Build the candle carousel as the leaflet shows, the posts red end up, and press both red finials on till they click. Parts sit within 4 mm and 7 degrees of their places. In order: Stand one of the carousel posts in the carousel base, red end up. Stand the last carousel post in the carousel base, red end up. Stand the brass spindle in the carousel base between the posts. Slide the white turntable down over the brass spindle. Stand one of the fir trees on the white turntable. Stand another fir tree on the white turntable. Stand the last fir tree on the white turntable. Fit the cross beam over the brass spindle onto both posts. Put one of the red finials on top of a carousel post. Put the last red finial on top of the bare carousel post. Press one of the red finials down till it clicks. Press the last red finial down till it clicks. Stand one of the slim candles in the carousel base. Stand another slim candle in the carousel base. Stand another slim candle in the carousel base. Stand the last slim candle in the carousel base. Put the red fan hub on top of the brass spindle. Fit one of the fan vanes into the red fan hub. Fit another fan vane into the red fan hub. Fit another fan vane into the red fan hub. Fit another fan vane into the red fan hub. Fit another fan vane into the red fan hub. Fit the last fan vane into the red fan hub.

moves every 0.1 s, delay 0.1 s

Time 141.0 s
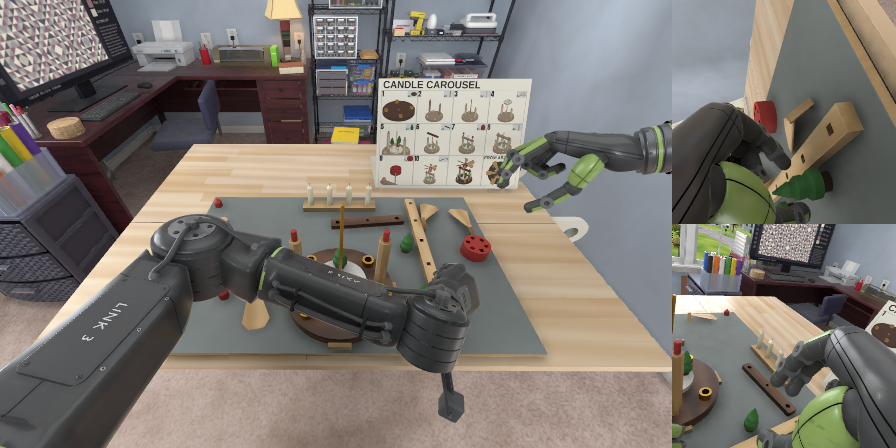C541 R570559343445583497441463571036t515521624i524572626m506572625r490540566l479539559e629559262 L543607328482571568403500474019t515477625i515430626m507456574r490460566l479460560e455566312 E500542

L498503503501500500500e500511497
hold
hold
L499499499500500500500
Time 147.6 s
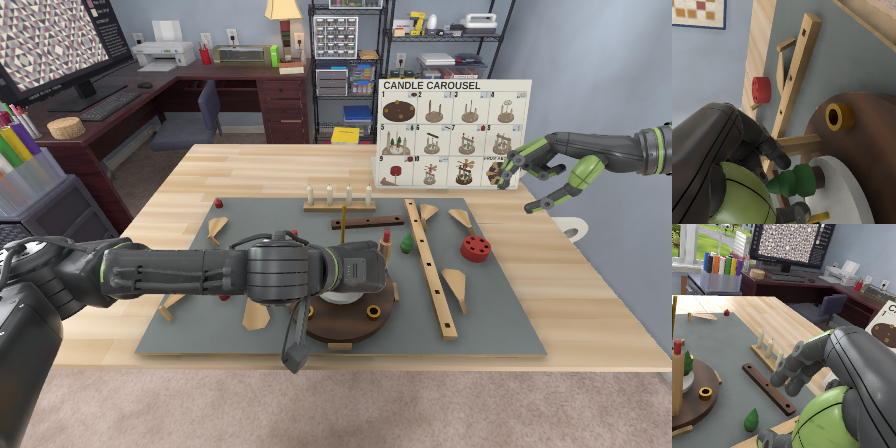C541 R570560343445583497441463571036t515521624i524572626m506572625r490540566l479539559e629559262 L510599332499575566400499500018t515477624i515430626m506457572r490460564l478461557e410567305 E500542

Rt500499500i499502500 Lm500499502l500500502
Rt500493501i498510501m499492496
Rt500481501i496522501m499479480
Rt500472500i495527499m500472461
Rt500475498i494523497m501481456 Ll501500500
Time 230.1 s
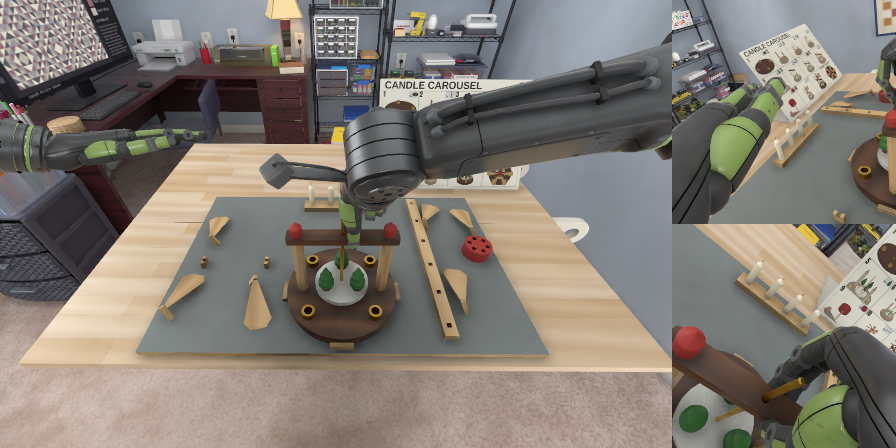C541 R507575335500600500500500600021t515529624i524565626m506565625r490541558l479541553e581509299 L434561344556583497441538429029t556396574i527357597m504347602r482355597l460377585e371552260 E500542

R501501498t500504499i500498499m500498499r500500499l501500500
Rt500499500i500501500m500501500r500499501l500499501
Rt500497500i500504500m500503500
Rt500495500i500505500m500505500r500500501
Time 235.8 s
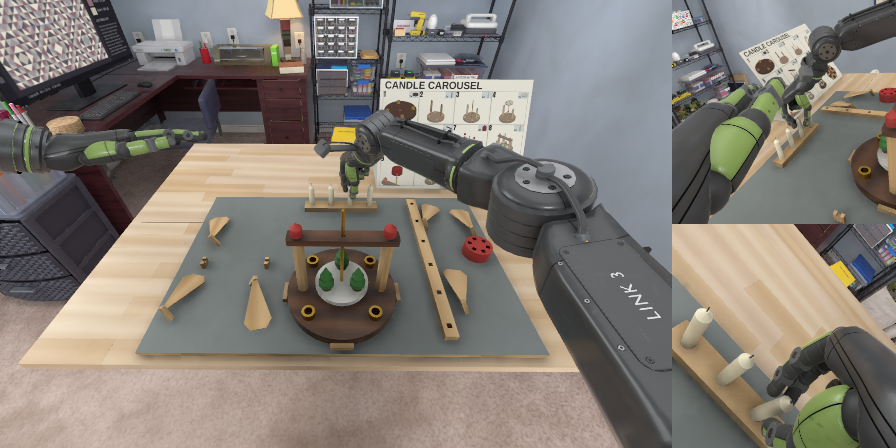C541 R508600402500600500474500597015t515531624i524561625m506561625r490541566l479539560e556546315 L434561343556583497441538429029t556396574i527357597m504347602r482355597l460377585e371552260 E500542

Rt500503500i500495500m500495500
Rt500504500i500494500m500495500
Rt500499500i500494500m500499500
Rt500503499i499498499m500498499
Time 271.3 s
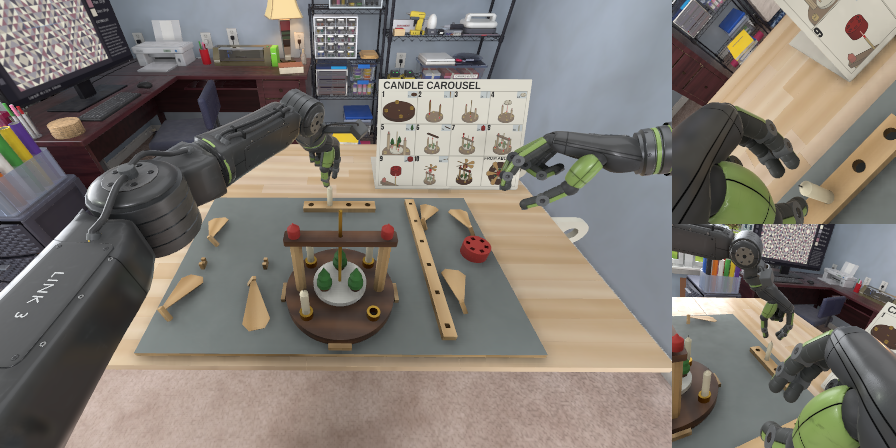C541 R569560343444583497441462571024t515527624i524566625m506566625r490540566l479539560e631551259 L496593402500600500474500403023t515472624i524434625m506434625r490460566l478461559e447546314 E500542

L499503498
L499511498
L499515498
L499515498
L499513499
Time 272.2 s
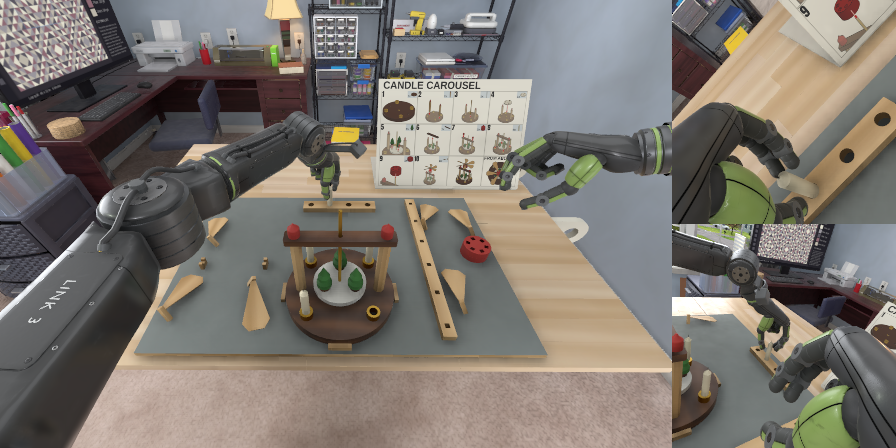C541 R569560343444583497441462571024t515527624i524566625m506566625r490540566l479539560e631551259 L496603402500600500474500403023t515472624i524434625m506434625r490460566l478461559e447552314 E500542

L499499498t500495500i500504500m500504500
hold
Li500504500m500504500
Lt500496500i500504500m500504500
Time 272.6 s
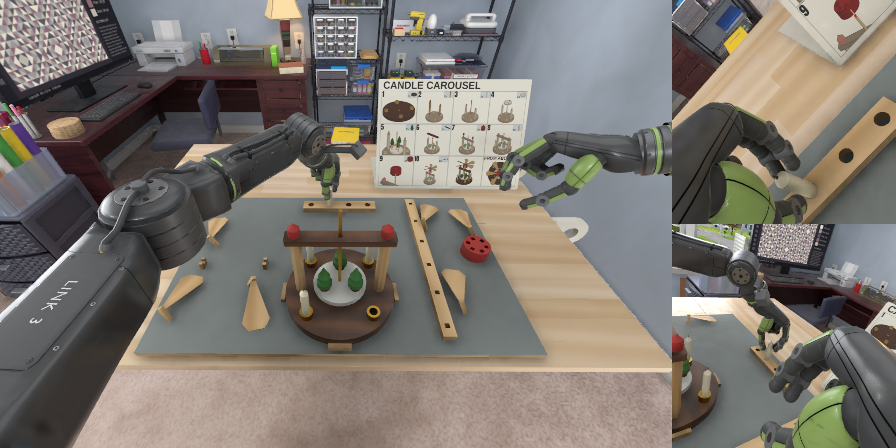C541 R569560343444583497441462571024t515527624i524566625m506566625r490540566l479539560e631551259 L496603402500600500474500403017t515469624i524437625m506436625r490460566l478461559e447552314 E500542

Lt500496500i500504500m500504500
Li500504500m500504500
Lt500496500i500505500m500504500
Lt500501500i499500500m500504500
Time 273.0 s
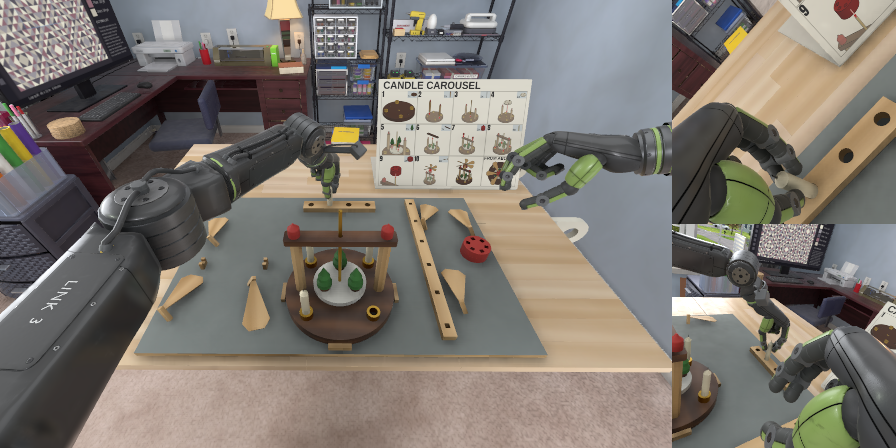C541 R569560343444583497441462571024t515527624i524566625m506566625r490540566l479539560e631551259 L496603402500600500474500403009t515465624i524441625m506441625r490460566l478461559e447552314 E500542

Lt500498500i499501500m499500500
Lt501493498i499502499m500501499r500500499
Lt501488496i499505498m500502498r500500497l501500497
Lt501492497i500504498
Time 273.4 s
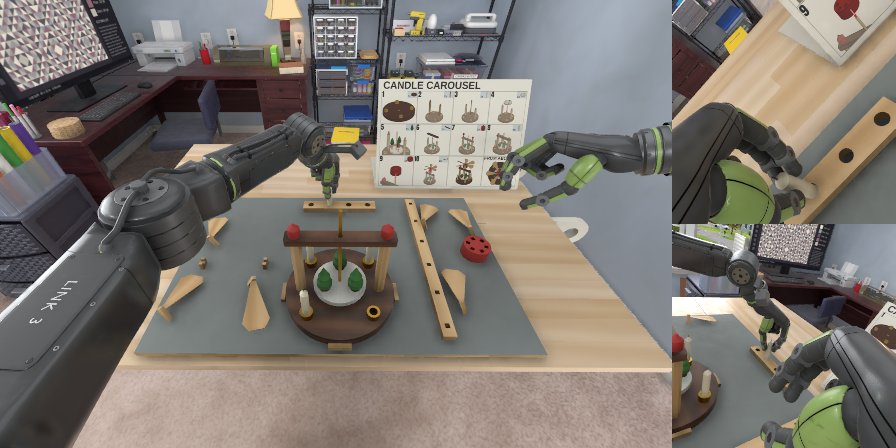C541 R569560343444583497441462571024t515527624i524566625m506566625r490540566l479539560e631551259 L496603402500600500474500403008t515465625i523442626m506442625r490460566l478461559e447552314 E500542

Lt500492498i499505499m500504499r500500497
Lr500500497l501499498
Li499505499l501499498
Li499505498r500500497l500500498
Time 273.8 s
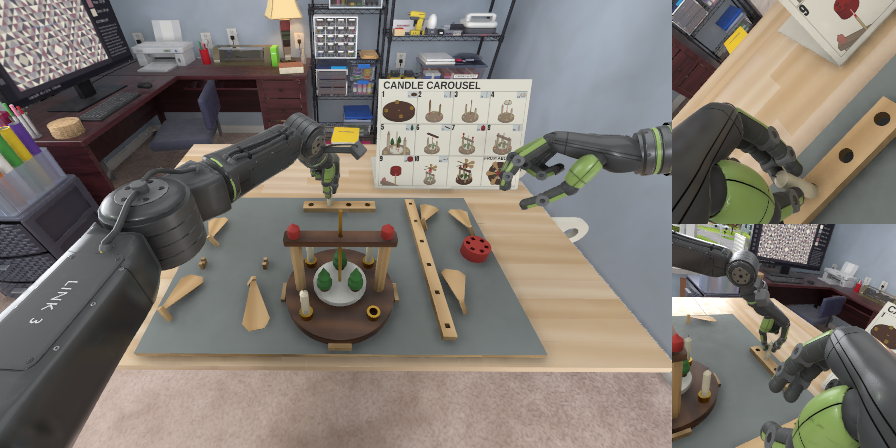C541 R569560343444583497441462571024t515527624i524566625m506566625r490540566l479539560e631551259 L496603402500600500474500403006t515464624i524442626m506442625r490460562l479460556e447552314 E500542

Lt501491497m500504498r500500497l500500498
L499497498l500500498
L499488498r500499498l500499498
L499477497500499500500i499505498l500499498
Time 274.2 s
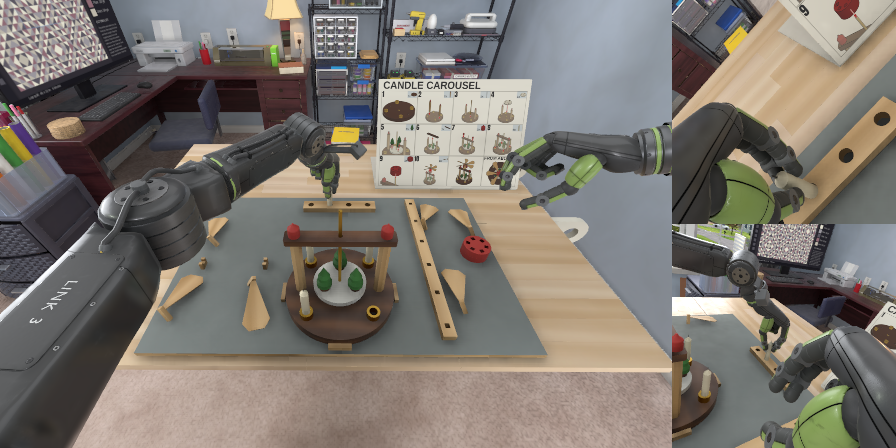C541 R569560343444583497441462571024t515527624i524566625m506566625r490540566l479539560e631551259 L496603402500600500474500403006t515464624i524442625m507443625r491460559l479460553e447552314 E500542

L500471491500498500500t500490497r499499499e495481500
L500468484500496500500m499505498r499499499l500499499
L501463476500493500500
L503458470500492500500t501489496i499506498r500499499
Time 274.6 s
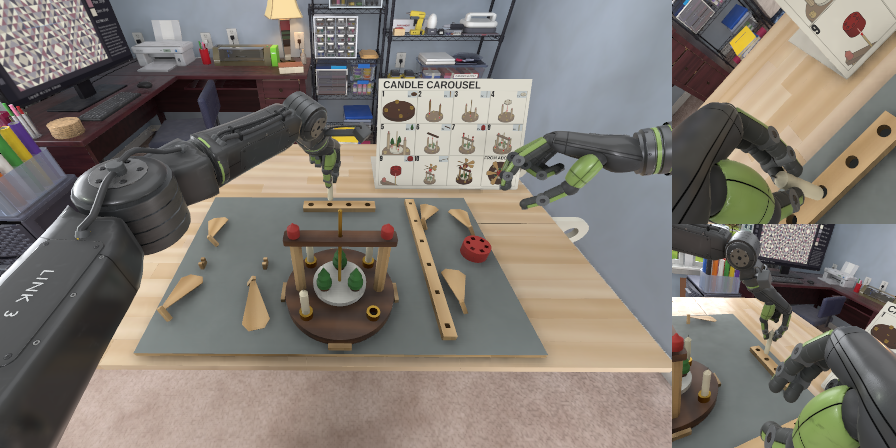C541 R569560343444583497441462571024t515527624i524566625m506566625r490540566l479539560e630551259 L496592399500600500477500403006t515463624i524442625m507442625r490459557l478459551e443544314 E500542

L504457467500491500500r500498499
L504457467500491500500
L504457467500491500500e495471492
L504457468499491499500e499470491
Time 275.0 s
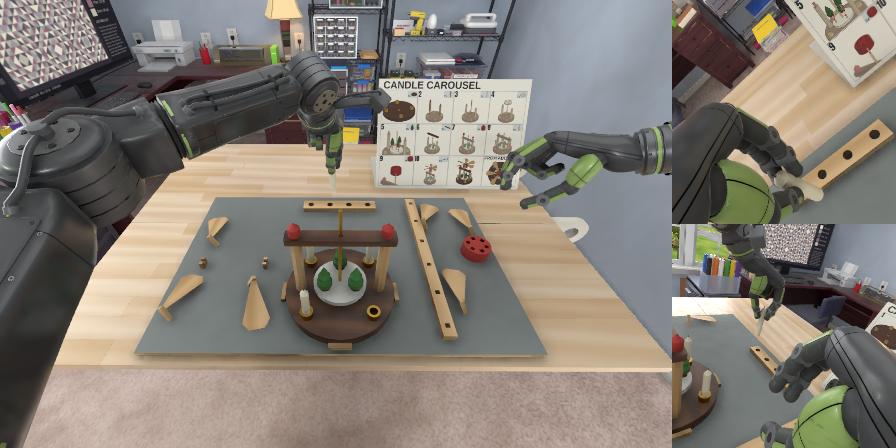C541 R570559343444583497441462571024t515527624i524566625m506566625r490540566l479539560e631551259 L498574386500600501490501400005t515463624i524443625m506443625r490457556l478458551e436532312 E500542

L504457468499491499500
L504457467499491500500
L504457466499491500500
L505459465500491500500
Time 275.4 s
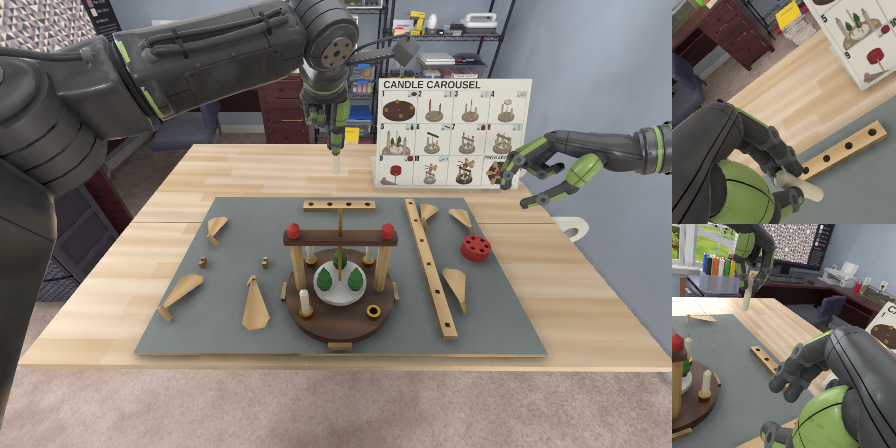C541 R569559343444583497441462571024t515527624i524566625m506566625r490540566l479539560e631551259 L500555372501600501505501400005t515463624i524443625m506443625r490457556l478458551e434519308 E500542

L507466460500491500500e508474488
L509474455499491500500
L511483451499491500500
L512492449499491500500e510483490
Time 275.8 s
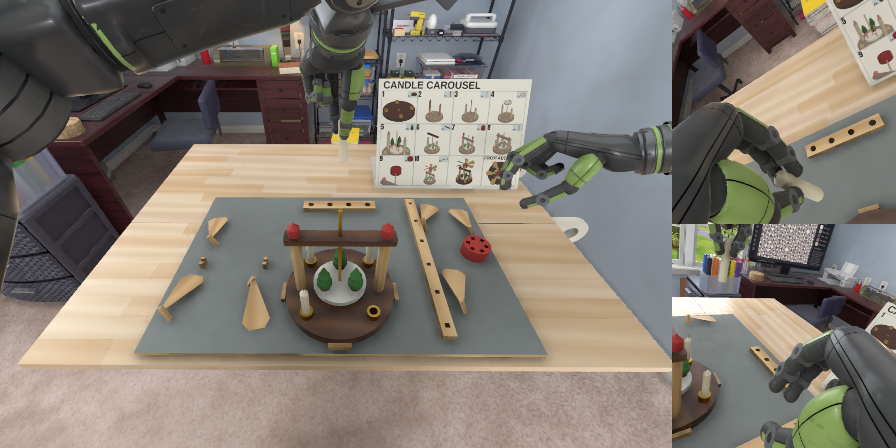C541 R569559343444583497441462571024t515527624i524566625m506566625r490540566l479539560e630551260 L503541356501600501519501402005t515463624i524443625m506443625r490457556l478458551e436509302 E500542

L513497448499491500500t500490497m500506497e512476484
L513498447499491500500e515471479
L513499447499491500500e518471476
L513501448499491500500e520472473
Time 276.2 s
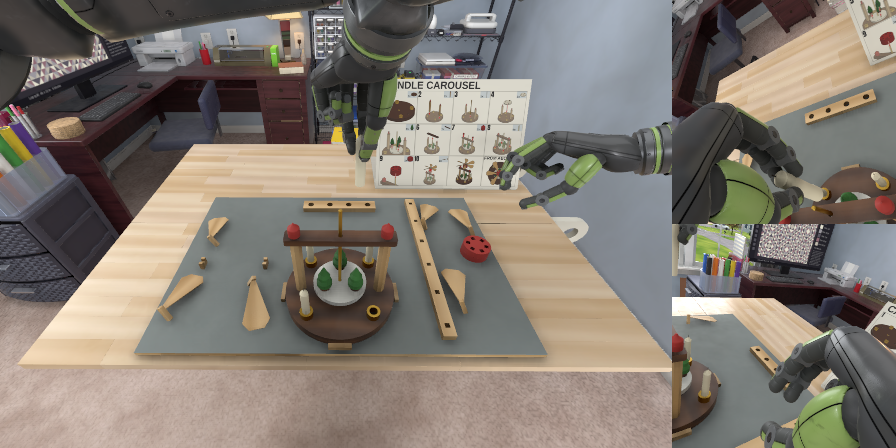C541 R569560344444583497441462571024t515527624i524566625m506566625r490540566l479539560e630551260 L509539333500600502532501405005t515463624i524443625m506443625r490457556l478458551e441498295 E500542

L513510453499490500500e523480479
L512522461499489500500e525492490
L508536480498489500500e523508507
L504546498499489500500e519518517
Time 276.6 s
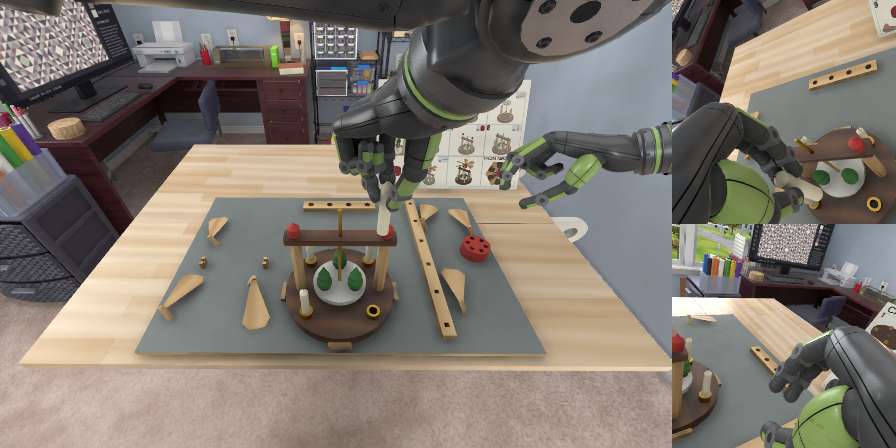C541 R569559344444583497441462571024t515527624i524566625m506566625r490540566l479539560e630551260 L515544314500600502547501412005t515463624i524443625m506443625r490457556l478458551e449490288 E500542

L501550508499490499500e517527524
L501550510499491499500e515534527
L501551510499491500500e515541529
L501549509500491500500e513545527
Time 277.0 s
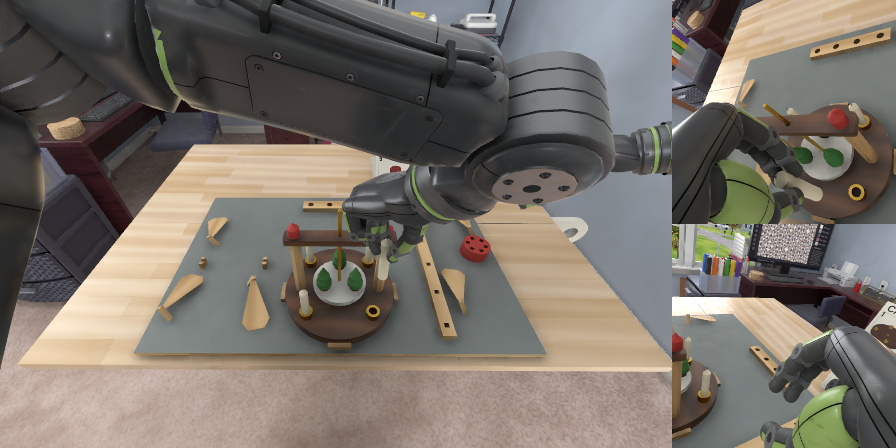C541 R569560344444583497441462571024t515527624i524566625m506566625r490540566l479539560e630551260 L516566315500600500560500420005t515463624i524443625m506443625r490457556l478458551e456501297 E500542

L500545509500492500500e510546524
L500539508500493500500e508545520
L500530504e506537514
L499521501501498500500e504524508
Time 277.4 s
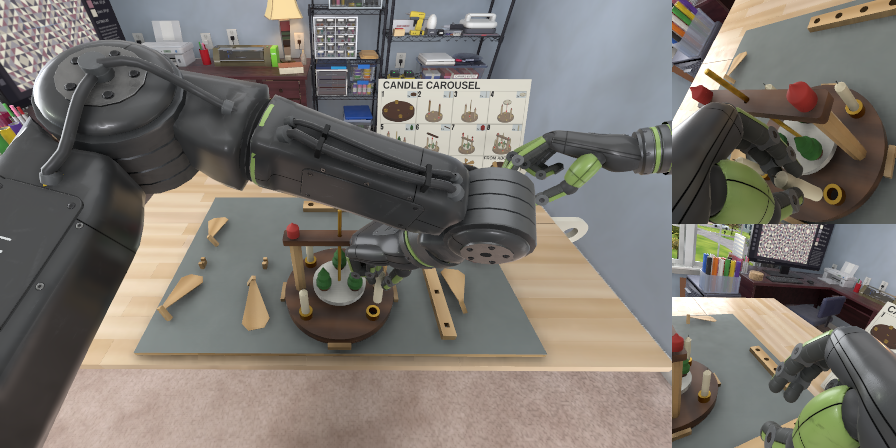C541 R569559344444583497441462571024t515527624i524566625m506566625r490540566l479539560e630551260 L517586320500600499570500428005t515463624i524443625m506443625r490457556l478458551e460521307 E500542

L498510499
hold
L499499499
hold
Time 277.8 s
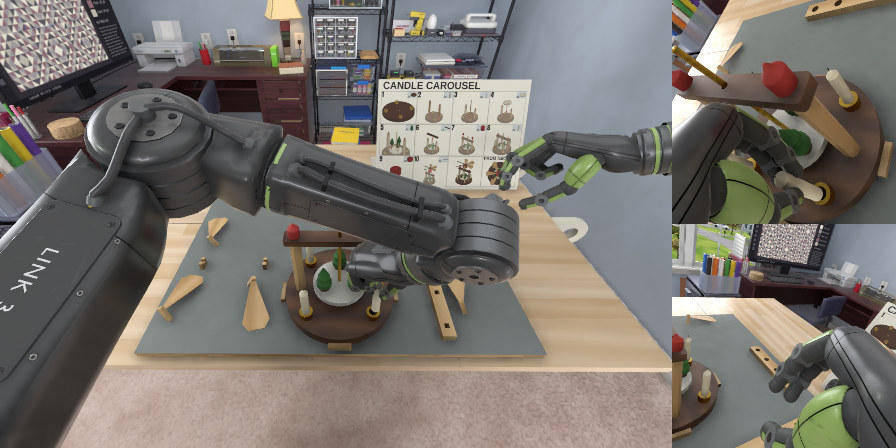C541 R569560343444583497441462571024t515527624i524566625m506566625r490540566l479539560e630551260 L517592320500600500571500429005t515463624i524443625m506443625r490457556l478458551e461527310 E500542

hold
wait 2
L499498500
hold
hold
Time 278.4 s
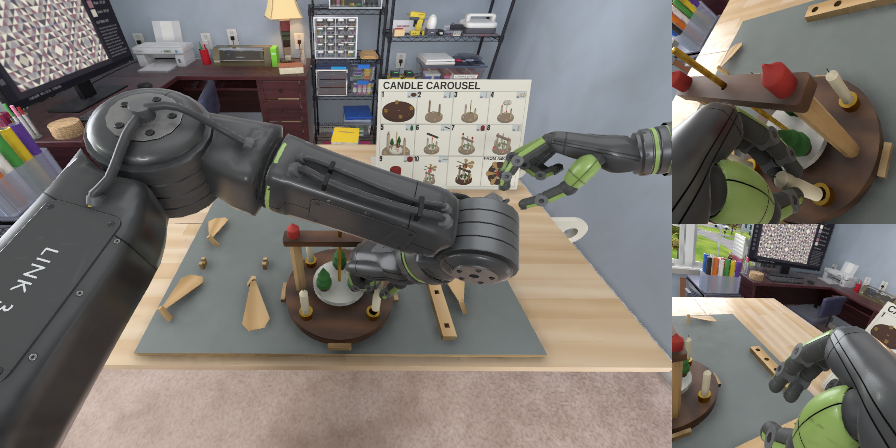C541 R569560344444583497441462571024t515527624i524566625m506566625r490540566l479539560e630551260 L517592320500600500571500429005t515463624i524443625m506443625r490457556l478458551e461527310 E500542

hold
L498504499500500501500
L497507499501500502500e503511502
L497506499e502514503
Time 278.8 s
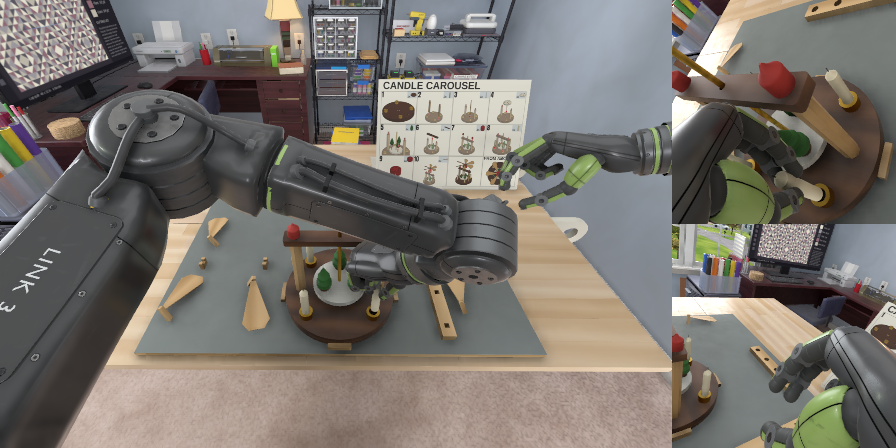C541 R569560344444583497441462571024t515527624i524566625m506566625r490540566l479539560e630551260 L517593321499600500571501429005t515463624i524443625m506443625r490457556l478458551e461527310 E500542

L498503498e501512503
L499502499
L499503499
L499504499
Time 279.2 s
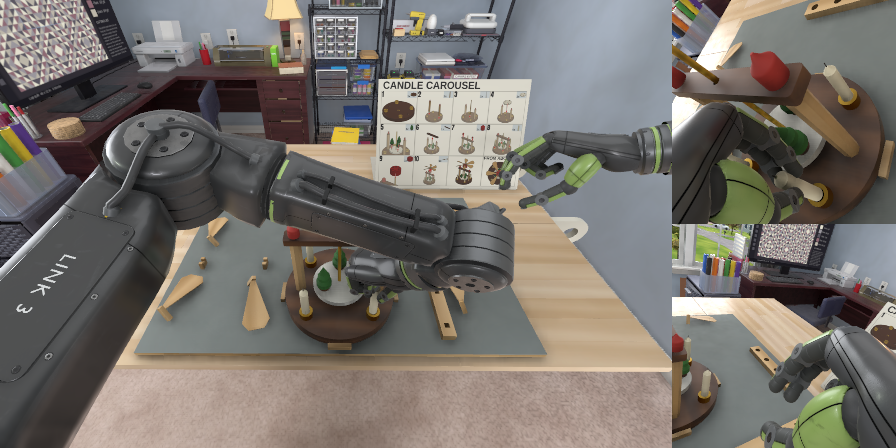C541 R569560344444583497441462571024t515527624i524566625m506566625r490540566l479539560e630551260 L516595321498600501571502429005t515463624i524443625m506443625r490457556l478458551e461532311 E500542

L499505499
L499506499
L499506499
hold
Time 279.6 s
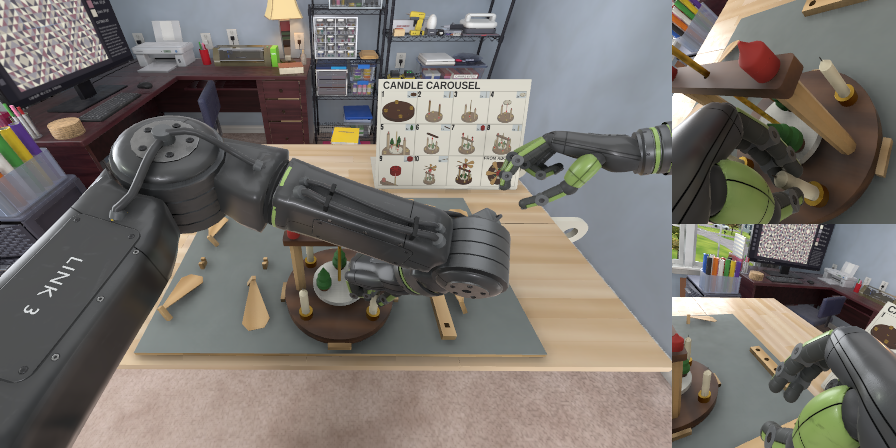C541 R569560344444583497441462571024t515527624i524566625m506566625r490540566l479539560e630551260 L516598321498600501571502429005t515463624i524443625m506443625r490457556l478458551e461533311 E500542

L499500498
hold
L499500499
hold
hold
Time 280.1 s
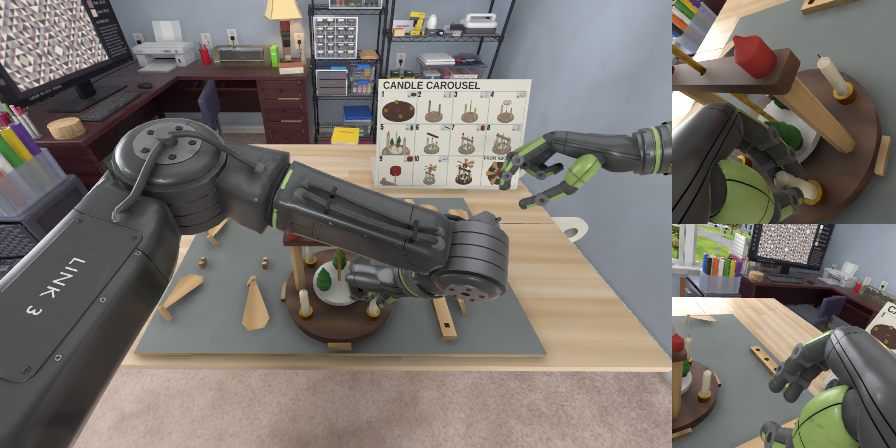C541 R569560344444583497441462571024t515527624i524566625m506566625r490540566l479539560e630551260 L516598321498600501571502429005t515463624i524443625m506443625r490457556l478458551e462534311 E500542

Lt500495498i499502499m500503499
Lt500499500i500501500m500501500
Lt500502500i500498500m500498500
Lt500504500i500496500m500495500
Lt500507500i500492500m500492500r500501502l500501501
Lt500507500i500492500m500492500r500500504l500501503
Li500495500m500496500r500501503l500501503
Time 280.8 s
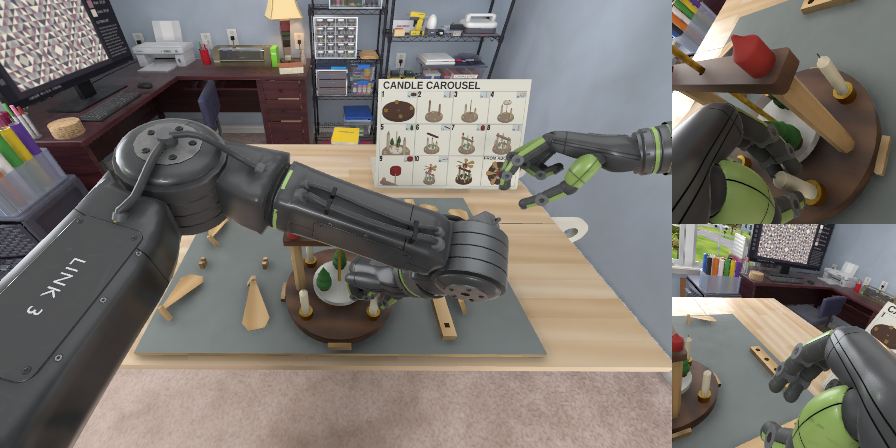C541 R569560344444583497441462571024t515527624i524566625m506566625r490540566l479539560e630551260 L516599321498600501571502429014t514468624i524439625m506438625r490457556l478458551e462534311 E500542

Lt500502500r500502506l501501506
Lr500502505l501501505
Lr500501505
Lr500500502
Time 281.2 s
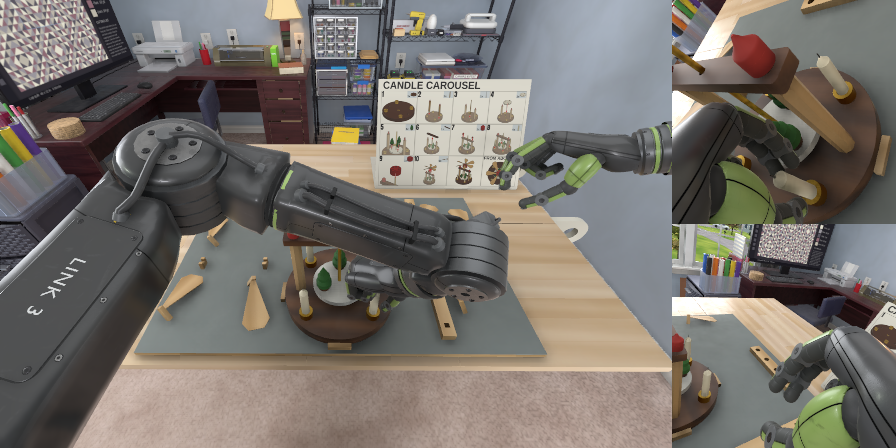C541 R569560344444583497441462571024t515527624i524566625m506566625r490540566l479539560e630551260 L516599320498600501571502429023t514473624i524434625m506434625r490460563l479460557e462534311 E500542

Lr500500502l500500501
Ll500501501
R499504502500500497500t500487500i500513500m501513500 L499492499
R501515506500501493500t500476500i500524500m501523500 L499480499
R502525511500502489500m500521500 L498471499
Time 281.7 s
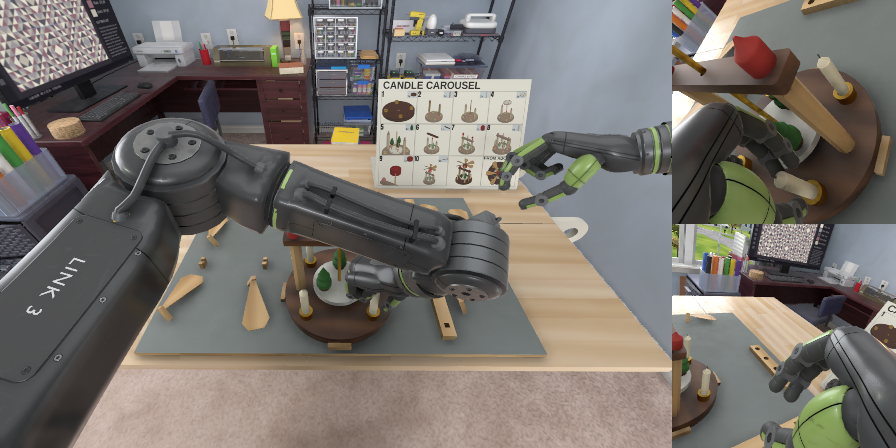C541 R569561344446584497440463571028t514525624i524569625m506569625r490540566l479539560e630551260 L516597320498600501571502429024t514473624i524434625m506434625r490460566l479461559e462533311 E500542

R503533515500502486500i500512500e497499511 L498468499
R504537517500502485500m500504500 L494467497501503499500e491474494
R504537517500503484500 L486465495503508497500e479464491
R504538516500503483500 L479463493504513496500e468460488
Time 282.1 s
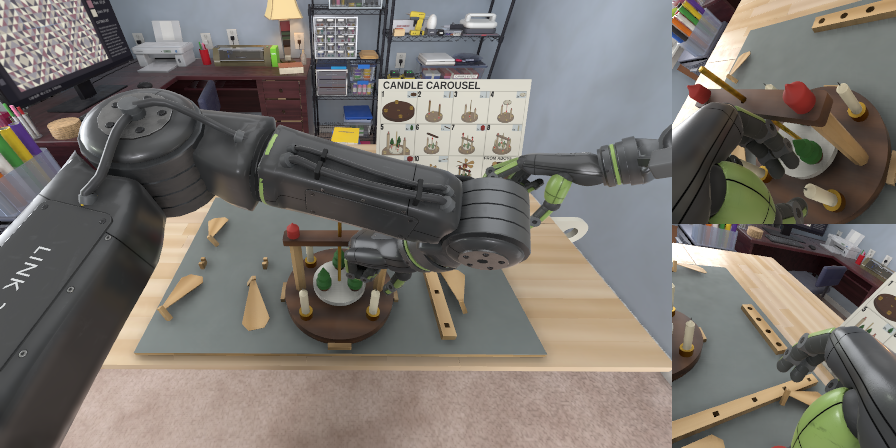C541 R572575351462593499436475573071t514504624i524590625m506589625r490540566l479539560e628551265 L516584320499600502569502428024t514473624i524434625m506434625r490460566l479461560e459525309 E500542

R504538517501502483500 L474461492504515496500e460455481
R503536516501502484500 L472461492504516496500e455459477
R503533514500502486500 L472462491504517496500e451474480
R503527512500502488500 L473461491505517495500
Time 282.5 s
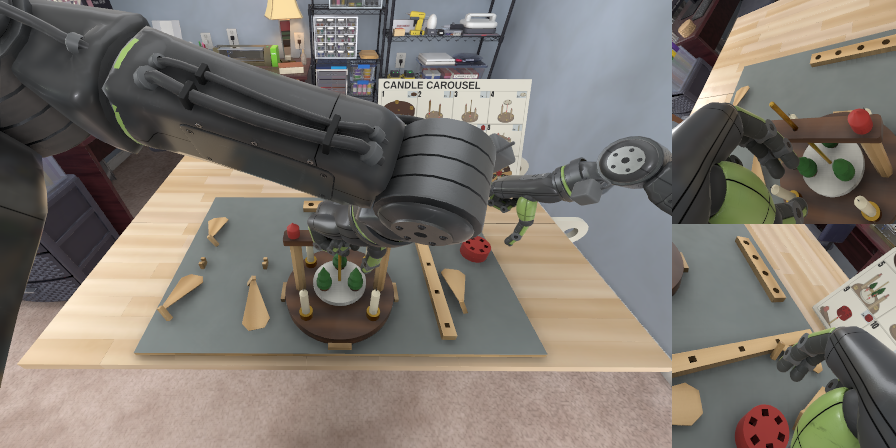C541 R575592359486599500435491576071t514503624i524590625m506590625r490540566l479539560e625553272 L506568318506600508552503415024t514473624i524434625m506434625r490460566l479461560e441506301 E500542

R502520509500502491500 L473461492505516495500
R501511505501501495500 L472463493504516496500
R500503501 L471464493505517496500
R500500499500500499500 L468469495505517495500
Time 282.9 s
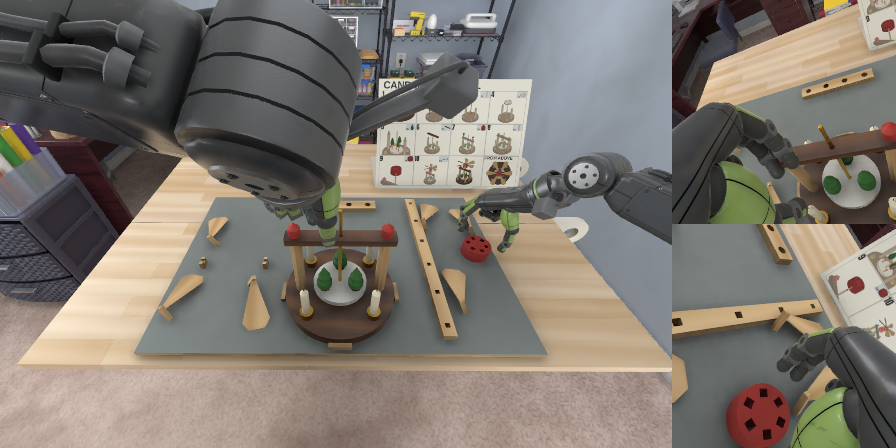C541 R577602364499600500436500577071t514503624i524590625m506590625r490540566l479539560e623554276 L495551315516598512529507405024t514473624i524434625m506434625r490460566l479461560e418503293 E500542

L463478500505516495500
L459488506504516495500
L456495510504517495500
L454498511504517495500
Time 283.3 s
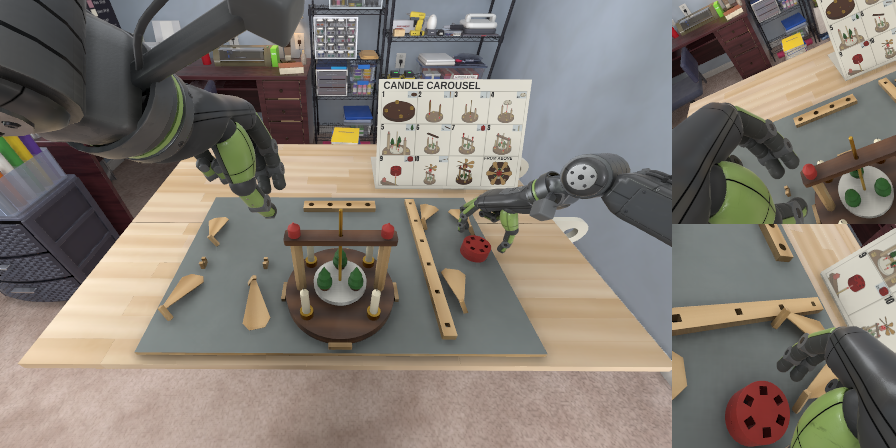C541 R577602364500600500436500577071t514503624i524590625m506590625r490540566l479539560e623554277 L480541315527596513505512401024t514473624i524434625m506434625r490460566l479461560e392515283 E500542

L453499511505516496500
R499498498 L455502513505516495500
L458506515504517495500
L462512519504517495500
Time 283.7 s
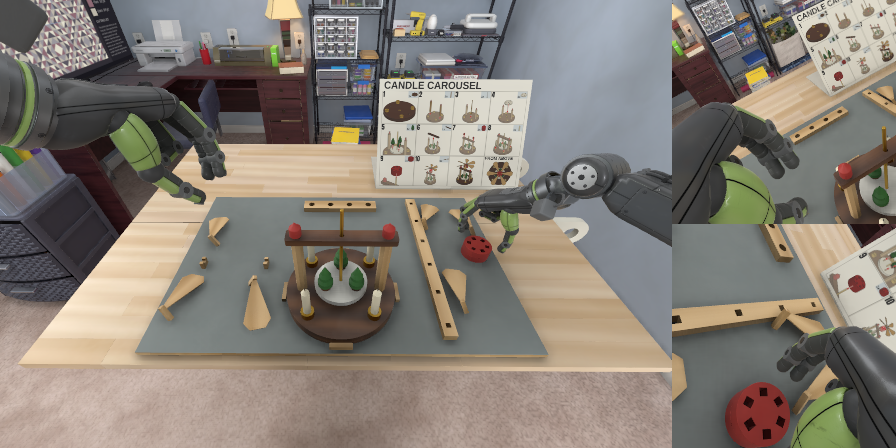C541 R577602364500600500436500577071t514503624i524590625m506590625r490540566l479539560e623554277 L461541321537592511481519404024t514473624i524434625m506434625r490460566l479461560e374535265 E500542

L467519524505516495500
L470523526505516495500
L472525527504517495500
L473524526504516495500
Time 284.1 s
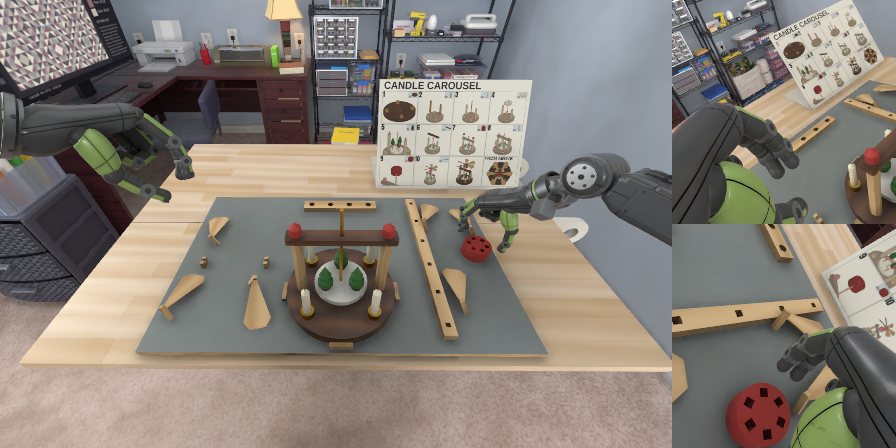C541 R577602364500600500436500577071t514503624i524590625m506590625r490540566l479539560e623554277 L446549331547588506460527413023t514473624i524434625m506434625r490460566l479461560e369545254 E500542

L475523524504515495500
L480519519504512496500
L486513513503509498500
L492507507502506499500
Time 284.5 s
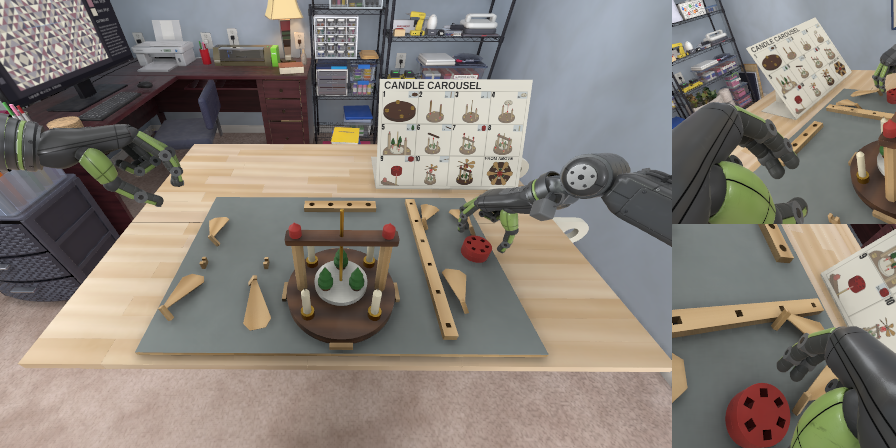C541 R577602364500600500436500577071t514503624i524590625m506590625r490540566l479539560e623554277 L436559341555584499444536425023t514473624i524434625m506434625r490460566l479461560e370549257 E500542

hold
hold
L501498499
hold
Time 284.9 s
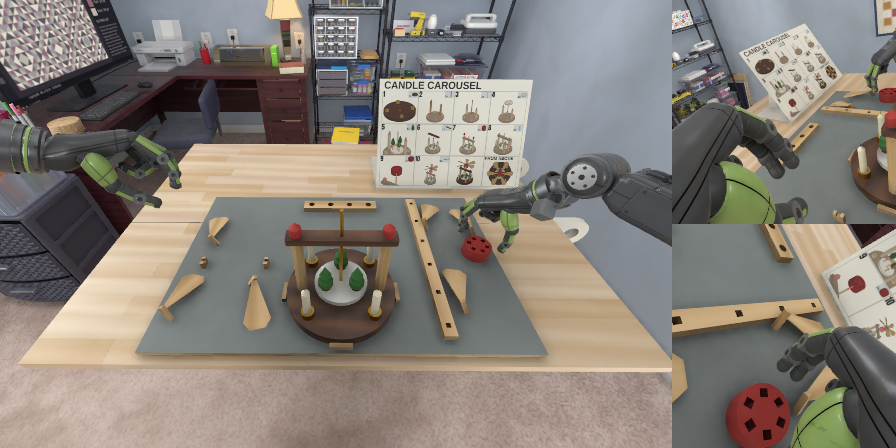C541 R577602364500600500436500577071t514503624i524590625m506590625r490540566l479539560e623554277 L434561343556583497441538429023t514473624i524434625m506434625r490460566l479461560e370550259 E500542

hold
hold
R501499499 L501499499
hold
L501499498
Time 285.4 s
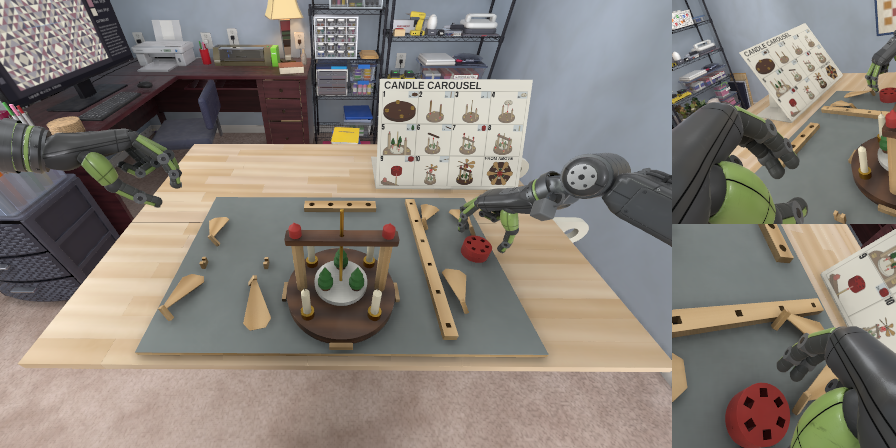C541 R577602364500600500436500577071t514503624i524590625m506590625r490540566l479539560e623554277 L434561344556583497441537429023t514473624i524434625m506434625r490460566l479461560e370550259 E500542

hold
hold
R500509499
R500518499
